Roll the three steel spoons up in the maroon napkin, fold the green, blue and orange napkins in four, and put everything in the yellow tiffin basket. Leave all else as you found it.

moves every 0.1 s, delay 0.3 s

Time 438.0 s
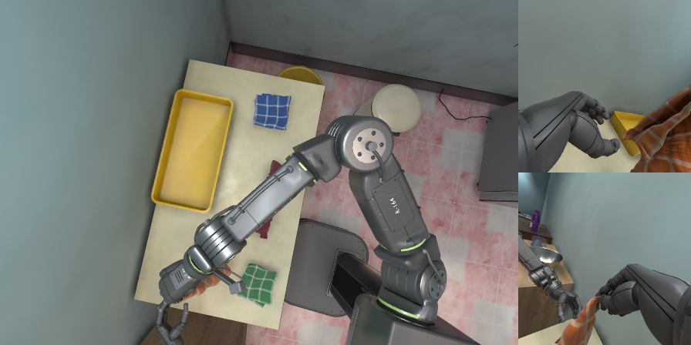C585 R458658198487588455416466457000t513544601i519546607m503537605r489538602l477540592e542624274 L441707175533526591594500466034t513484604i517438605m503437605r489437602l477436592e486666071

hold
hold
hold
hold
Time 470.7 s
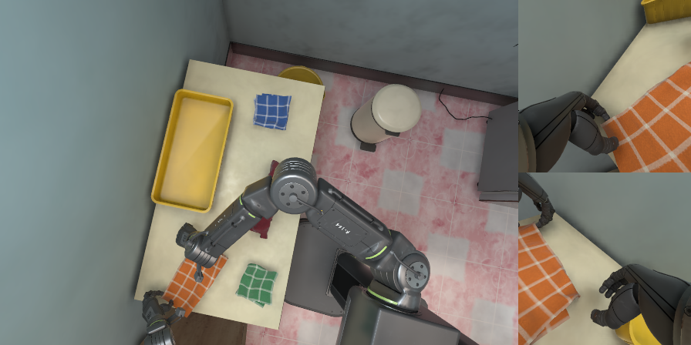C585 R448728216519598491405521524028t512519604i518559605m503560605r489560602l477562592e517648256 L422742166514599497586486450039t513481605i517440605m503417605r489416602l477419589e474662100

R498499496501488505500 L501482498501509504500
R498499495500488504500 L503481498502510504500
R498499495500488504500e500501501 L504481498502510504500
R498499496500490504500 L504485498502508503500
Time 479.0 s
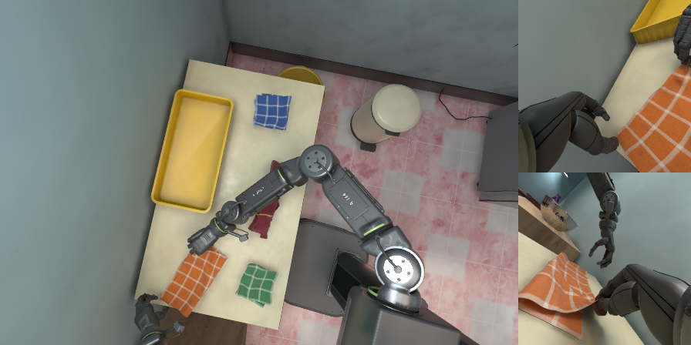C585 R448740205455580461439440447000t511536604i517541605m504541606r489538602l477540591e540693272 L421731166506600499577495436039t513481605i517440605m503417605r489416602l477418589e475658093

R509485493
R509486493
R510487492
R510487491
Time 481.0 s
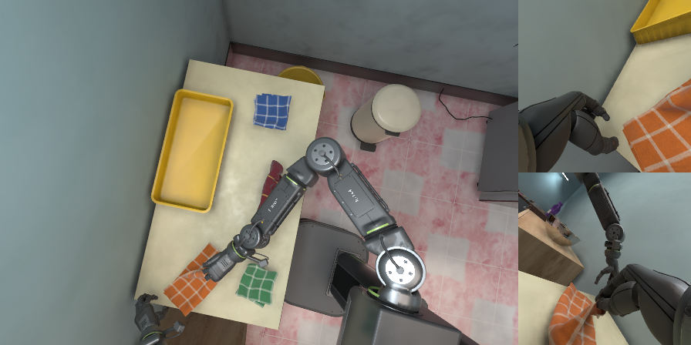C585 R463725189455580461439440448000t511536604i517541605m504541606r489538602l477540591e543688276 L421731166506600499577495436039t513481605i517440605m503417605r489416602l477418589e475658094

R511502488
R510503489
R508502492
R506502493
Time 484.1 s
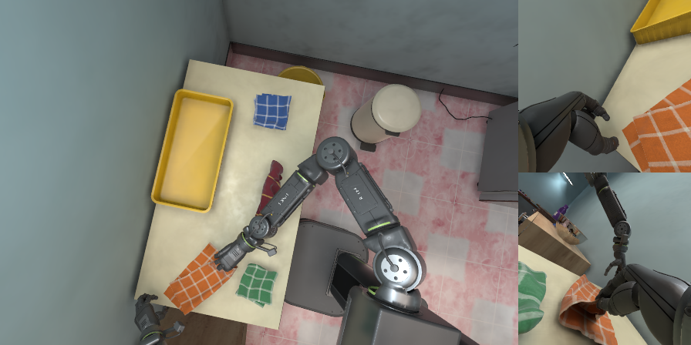C585 R470736194456580459441440446000t511536604i517541605m504541606r489538602l477540591e552695277 L421731166506600499577495436039t513481605i517440605m503417605r489416602l477418589e475658093

R501500500
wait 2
R499500501500500501500
R498501503501501501500
R496501505502501502500
R494502507503501502500
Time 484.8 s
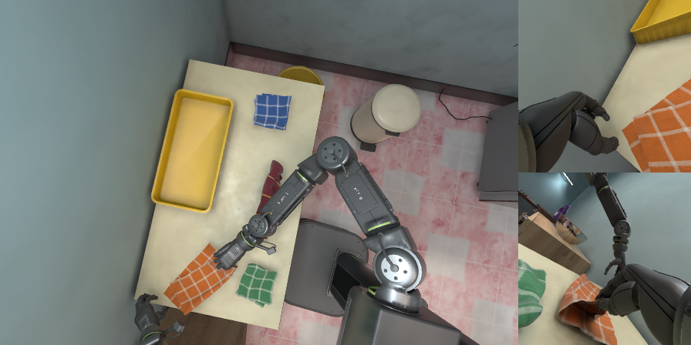C585 R470736195456580459441440445000t511536604i517541605m504541606r489538602l477540591e552694277 L421731166506600499577495436039t513481605i517440605m503417605r489416602l477418589e475658093

R493503509503501502500
R493503509503502502500
R493503509503502502500
R493503509503502502500
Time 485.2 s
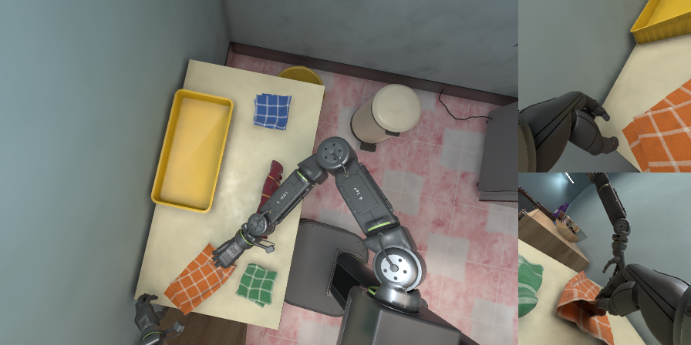C585 R468737197455580461442440445000t511537604i517541605m504541606r489538602l477540591e552695277 L421731166506600499577495436039t513481605i517440605m503417605r489416602l477418589e475658093

R493504509504502502500
R493504509504502502500
R493504509504502502500
R494504509503502502500
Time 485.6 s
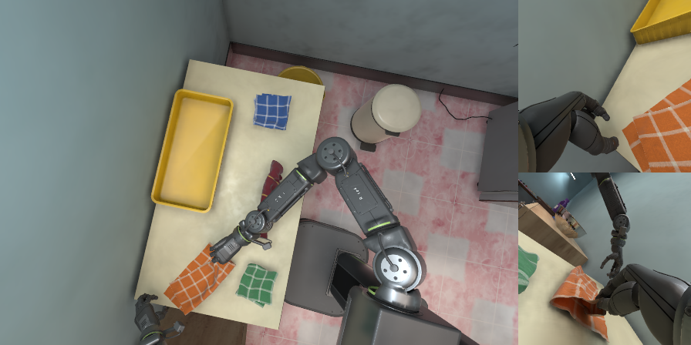C585 R465738200452580465442441444000t511537604i517541605m504541607r489538602l477540591e552695277 L421731166506600499577495436039t513481605i517440605m503417605r489416602l477418589e475658093

R495504508503502502500
R495504507503502502500
R496503505
R497502503502501501500
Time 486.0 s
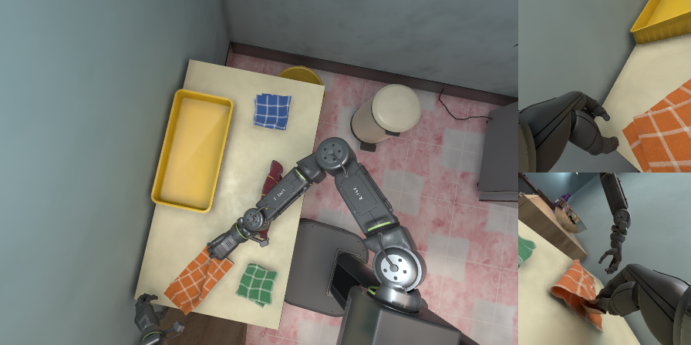C585 R463740203450581469442442443000t511537604i517541605m504541607r489538602l477540591e552695277 L421731166506600499577495436039t513481605i517440605m503417605r489416602l477418589e475658093

R499501502
hold
hold
hold
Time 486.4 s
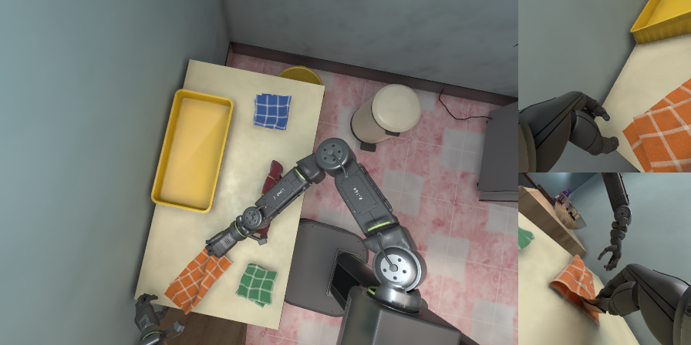C585 R461741205448581472442443442000t511537604i517541605m504541607r489538602l477540591e552696277 L421731166506600499577495436039t513481605i517440605m503417605r489416602l477418589e475658093

hold
Rt505524487i499487494m500491495r500502500l500502501
Rt503508495i500499498m499502498r499510501l498508502
Rt502489500i500512501m498515501r499517501l499516501
Rt501482501i501516501m499517499r500515500l500516500
Rt502479502i500517500m500516499l501511499
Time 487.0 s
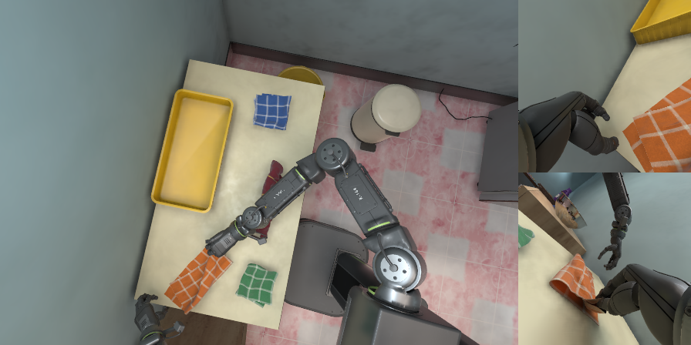C585 R461741205448581472442443442000t511537604i517541605m505542607r489539602l476540592e552696277 L421731166506600499577495436039t513481605i517440605m503417605r489416602l477418589e475658093

Rt500488501i500510500m500507499r501507499l501506499
Rt500496500i500504500m500502500l501505499
Rl501503500
Rt500501500i500499500
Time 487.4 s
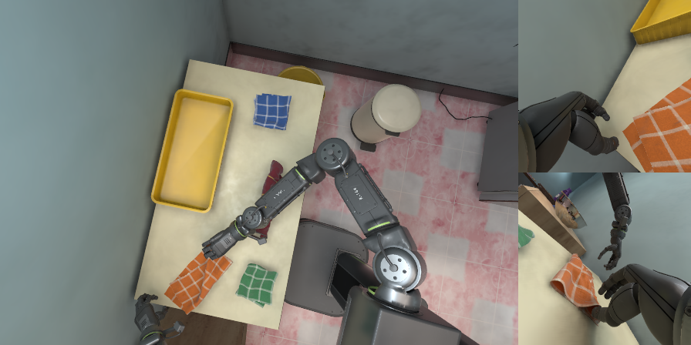C585 R461741205448581472442443442026t513520605i518558606m503559605r489556602l476558592e552696277 L421731166506600499577495436039t513481605i517440605m503417605r489416602l477418589e475658093

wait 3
R504499503 L496499506500501501500t500501500i500499500m500505500r500505500l500505502
R507498507 L492499511501501503500m500511500r500511500l500511503
R510497511 L493499513502501505500m500512500r500511500l500512502
R512496512 L499500510503502507500m500512500r500511500l500512500
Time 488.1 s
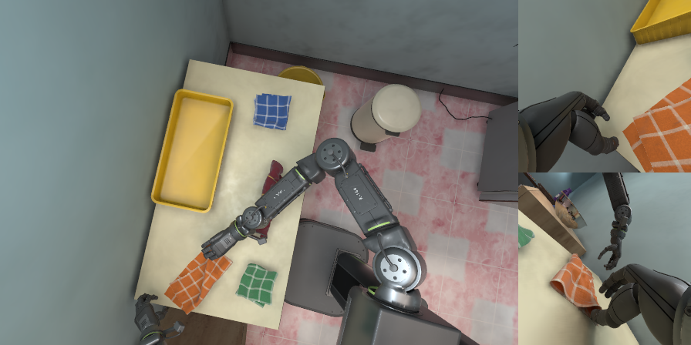C585 R461741205448581472442443442028t513519605i518560606m503560606r489560602l477562592e552696277 L421731166506600499577495436039t513481605i517440605m503417605r489417602l477418589e475658093

R512495511 L508499501504502508500m500512500r500512500
R512494510 L516499493504502507500t500498500i500502500m500499500r500510500l499504499e504495483
R511493510 L521499487504501506500t501487497i500507499m500499499e506495476
R511493510 L522500486503501504500t500501500i500499500m500502500
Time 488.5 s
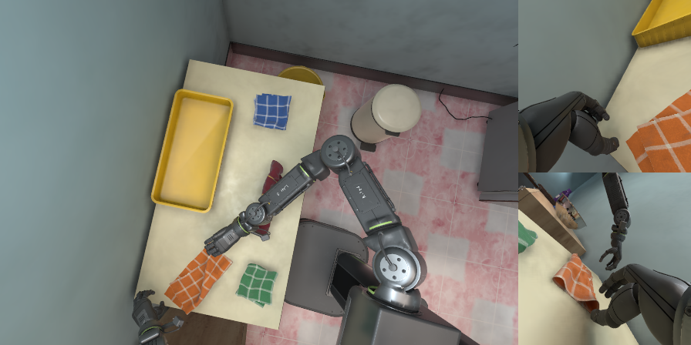C585 R464740209448581472442443442028t513519605i518560606m503560606r489560602l477562592e555695278 L418731170501600501576500435033t513482605i517439605m503432606r489431602l477435592e474659096

R508495507 L516500489502501503500t500495498i500502499m500507499
L510500494t499507501i500496501m500506500
hold
hold
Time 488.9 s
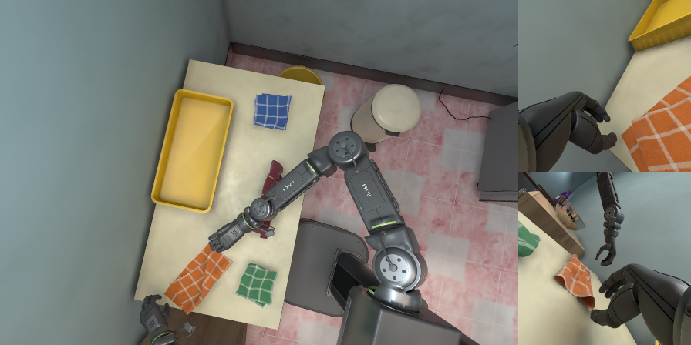C585 R467738212448581472442443442028t513519605i518560606m503560606r489560602l477562592e559692280 L424731166494600505574508434026t513477604i517442605m503435605r489439602l477437591e476657089

hold
hold
hold
L501499499
hold
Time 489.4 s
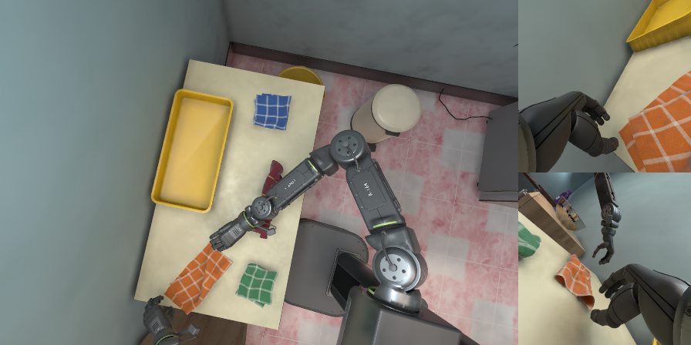C585 R468738213448581472442443442028t513519605i518560606m503560606r489560602l477562592e560692281 L425731166493600505574509433030t512482604i517439606m503439605r489439602l477437591e477658087

hold
R502497498500503499500 L503499498
R503495496501507498500 L505499497501500501500
R505493493501513497500 L507500495502501503500
R507491491501517496500e496499500 L509501493503501504500
R508490489500520495500 L511501492504502504500
R508490488500521495500 L511501492504502504500
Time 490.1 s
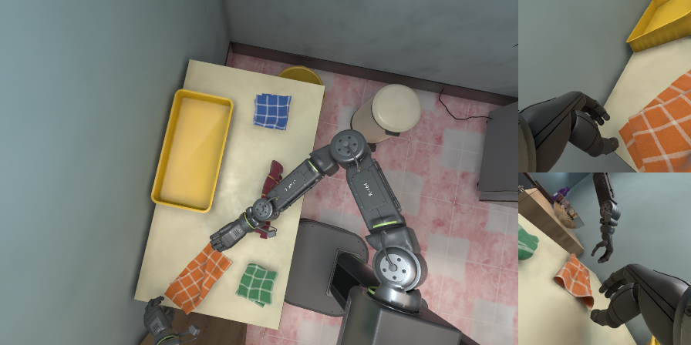C585 R468737212448582475439444444028t513519605i518560606m503560606r489560602l477562592e560691281 L426731165493600506574509433030t512482604i517439606m503439605r489439602l477437591e477658086

R507492487500521495500 L511501493504502504500
R506494487500520495500 L511502493504501504500
R505496487499520495500 L512502493504501504500
R505498486498520495500 L511501493504501504500
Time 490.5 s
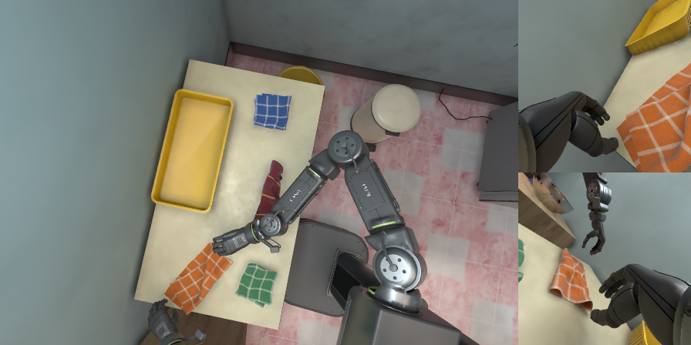C585 R470735210448584486425448459028t513519605i518560606m503560606r489560602l477562592e559692281 L429731163488599510572515432030t512482604i517439606m503439605r489439602l477437591e479661080

R505498485498521495500 L511501493504501504500
R504499485498521495500 L511502493504501504500
R504500485497521496500e475521475 L511502493504501504500
R503500482497520497500e479528470 L511503493504501504500
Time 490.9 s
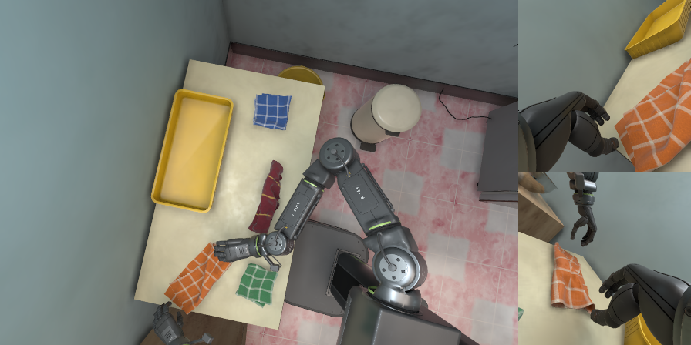C585 R472733206451587496415452478028t513519605i518560606m503560606r489560602l477562592e554697277 L432732161484598514570522432030t512482604i517439606m503439605r489439602l477437591e482665075

R502498479497517498500e504559452 L510502495504501504500
R501499483497515498500e533586428 L509503495504501503500
R502501491498515498500e555594405 L509502496503501503500
R503505497498518498500e557579392 L509503495503500503500
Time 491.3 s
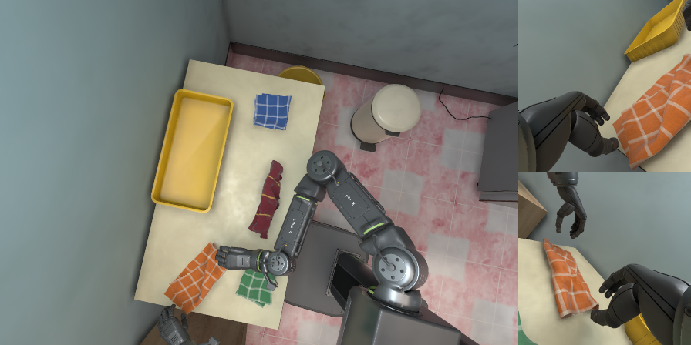C585 R473733201455589504411455500028t513519605i518560606m503560606r489560602l477562592e547705269 L435733159480596519569528433030t512482604i517439606m503439605r489439602l477437591e484669070

R503508498499521497500e548556388 L509504495503500503500
R503510495499523497500e534535394 L508507495503500503500
R501510492499523497500e522518406 L507508496
R501510491500521498500e513507423 L506509497502500502500
